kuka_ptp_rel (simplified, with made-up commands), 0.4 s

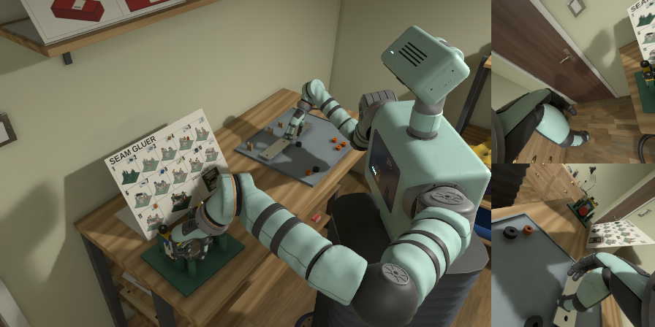R joints -9 34 61 91 122 -137 -29, 205 -591 86, 5 -3 -100, 76 65 2, 37, tips 13 15 105, 20 64 105, 5 64 105. L joints 94 71 -75 100 99 -82 78, 558 232 347, 0 0 -100, -100 0 0, 21, tips 13 -16 104, 13 -62 105, 5 -37 62. Torso joints 310. Base. Camera 463 763 992, -3 -79 -61, -100 4 0

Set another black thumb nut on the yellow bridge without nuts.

R: PTP_REL {A1 1.52, A2 3.77, A3 2.32, A4 -15.04, A5 -2.42, A6 -1.40, A7 -9.00}
R: GRIP(36.4)
L: PTP_REL {A1 -0.05, A2 -0.03, A3 0.00, A4 -0.08, A5 -0.02, A6 0.06, A7 -0.07}
L: GRIP(20.8)
